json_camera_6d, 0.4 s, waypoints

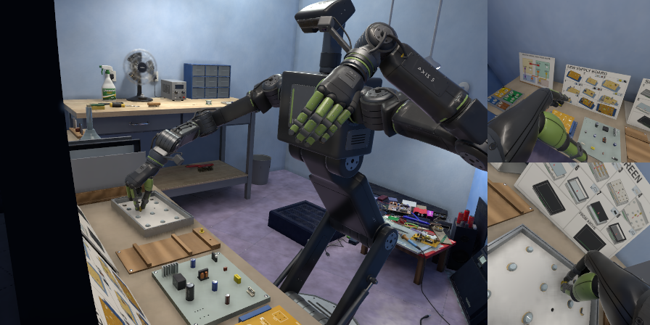R -331 137 1168, -8 94 32, -77 14 -62, 0, tips 16 39 125, 16 56 127, 6 45 64, -10 42 57, -22 41 52. L 108 -69 693, -57 73 37, 25 -27 93, 96, tips 15 12 123, 21 -106 124, 4 -106 125, -13 -107 122, -28 -104 102. Base. Camera 513, 5 -96 -29
{"right": {"position": [-0.331, 0.137, 1.168], "rotation": [0.627, 0.300, -0.719, -0.775, 0.141, -0.616], "gripper": 0.000, "thumb": [0.016, 0.039, 0.125], "index": [0.016, 0.056, 0.127], "middle": [0.006, 0.045, 0.064], "ring": [-0.010, 0.042, 0.057], "little": [-0.022, 0.041, 0.052]}, "left": {"position": [0.108, -0.069, 0.693], "rotation": [-0.779, -0.627, 0.031, 0.255, -0.270, 0.928], "gripper": 0.096, "thumb": [0.015, 0.012, 0.123], "index": [0.021, -0.106, 0.124], "middle": [0.004, -0.106, 0.125], "ring": [-0.013, -0.107, 0.122], "little": [-0.028, -0.104, 0.102]}, "base": [0.000, 0.000, 0.000]}

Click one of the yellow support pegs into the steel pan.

{"right": {"position": [-0.330, 0.141, 1.169], "rotation": [0.626, 0.301, -0.719, -0.776, 0.145, -0.614], "gripper": 0.001, "thumb": [0.018, 0.048, 0.122], "index": [0.017, 0.046, 0.123], "middle": [0.006, 0.045, 0.064], "ring": [-0.011, 0.042, 0.057], "little": [-0.021, 0.040, 0.053]}, "left": {"position": [0.107, -0.069, 0.693], "rotation": [-0.779, -0.627, 0.031, 0.255, -0.270, 0.929], "gripper": 0.096, "thumb": [0.015, 0.012, 0.123], "index": [0.021, -0.106, 0.124], "middle": [0.004, -0.106, 0.125], "ring": [-0.013, -0.107, 0.122], "little": [-0.028, -0.104, 0.102]}, "base": [0.000, 0.000, 0.000]}
